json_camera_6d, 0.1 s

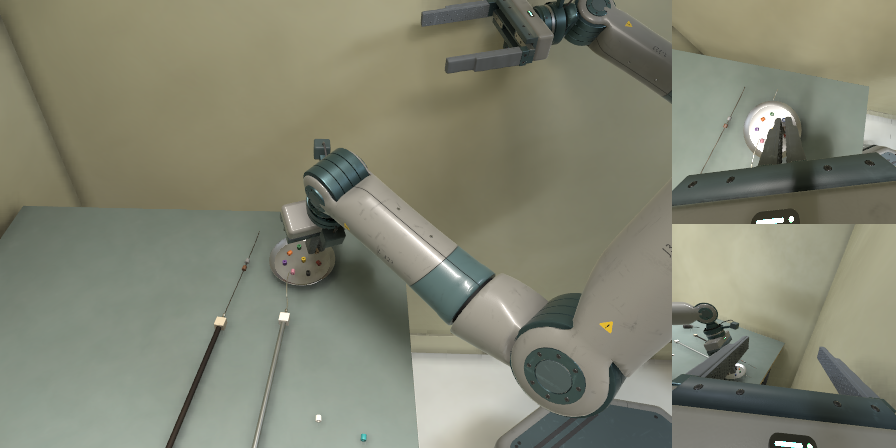R 173 -305 901, -98 17 -8, -18 -76 62, 128. L -35 36 943, -14 35 93, 94 -23 23, 7. Camera 712, 0 -73 -68
{"right": {"position": [0.173, -0.305, 0.901], "rotation": [-0.047, -0.623, -0.781, -0.182, -0.763, 0.620], "gripper": 0.128}, "left": {"position": [-0.035, 0.036, 0.943], "rotation": [-0.298, -0.908, 0.293, 0.944, -0.234, 0.234], "gripper": 0.007}}

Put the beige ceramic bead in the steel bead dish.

{"right": {"position": [0.173, -0.305, 0.901], "rotation": [-0.048, -0.623, -0.781, -0.182, -0.763, 0.620], "gripper": 0.128}, "left": {"position": [-0.036, 0.035, 0.943], "rotation": [-0.298, -0.909, 0.293, 0.944, -0.234, 0.235], "gripper": 0.005}}
